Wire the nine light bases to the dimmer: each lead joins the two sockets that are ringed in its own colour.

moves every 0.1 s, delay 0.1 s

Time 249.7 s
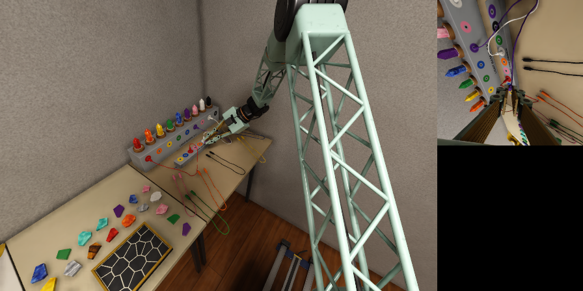C540 R483657455428569507549557434010e546506377 E498540

R508499536530479490500
R508499536529479489500
R508499537528479488500
R508500537528478487500
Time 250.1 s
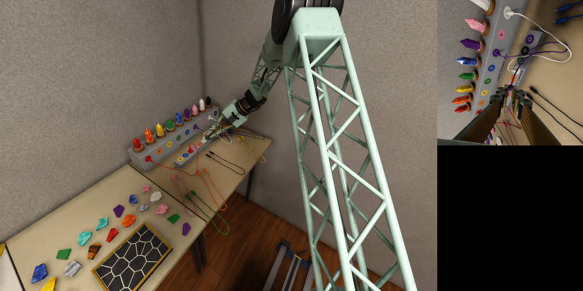C540 R486657471435575514573567483010e545508378 E498540

R508500537528478487500
R507499537527478487500
R508500537526477486500
R508501537526477485500
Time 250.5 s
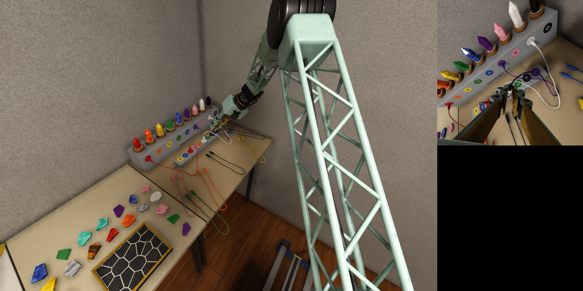C540 R490656487443579523580548535010e543511380 E498540

R508503537525477485500
R508507536523478485500
R508516535520481486500
R506525528514486490500
